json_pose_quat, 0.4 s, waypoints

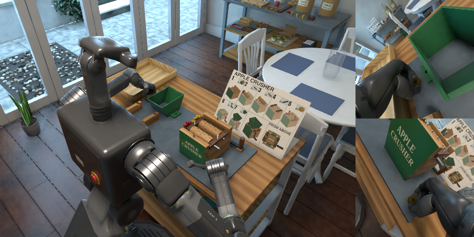R 355 -181 28, 0 0 -100, 86 51 0, 11, tips 16 28 124, 16 65 125, 6 44 67, -10 40 60, -21 39 54. L 531 468 29, 0 0 -100, -100 -2 0, 11, tips 15 -28 124, 16 -64 125, 7 -44 66, -10 -41 58, -22 -41 53. Base. Camera -295 -637 1035, 53 55 -65, 72 -69 0
{"right": {"position": [0.355, -0.181, 0.028], "rotation": [0.001, 0.495, 0.869, 0.000], "gripper": 0.011, "thumb": [0.016, 0.028, 0.124], "index": [0.016, 0.065, 0.125], "middle": [0.006, 0.044, 0.067], "ring": [-0.010, 0.040, 0.060], "little": [-0.021, 0.039, 0.054]}, "left": {"position": [0.531, 0.468, 0.029], "rotation": [0.000, -0.713, 0.701, 0.002], "gripper": 0.011, "thumb": [0.015, -0.028, 0.124], "index": [0.016, -0.064, 0.125], "middle": [0.007, -0.044, 0.066], "ring": [-0.010, -0.041, 0.058], "little": [-0.022, -0.041, 0.053]}, "base": [0.000, 0.000, 0.000]}

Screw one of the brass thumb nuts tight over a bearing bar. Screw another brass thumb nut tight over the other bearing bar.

{"right": {"position": [0.355, -0.181, 0.042], "rotation": [0.001, 0.491, 0.871, 0.000], "gripper": 0.000, "thumb": [0.016, 0.040, 0.121], "index": [0.018, 0.052, 0.121], "middle": [0.006, 0.044, 0.063], "ring": [-0.010, 0.041, 0.057], "little": [-0.021, 0.041, 0.051]}, "left": {"position": [0.531, 0.468, 0.054], "rotation": [0.000, -0.713, 0.702, -0.002], "gripper": 0.000, "thumb": [0.016, -0.042, 0.120], "index": [0.018, -0.051, 0.121], "middle": [0.007, -0.045, 0.063], "ring": [-0.010, -0.041, 0.057], "little": [-0.021, -0.041, 0.051]}, "base": [-0.001, 0.000, 0.000]}
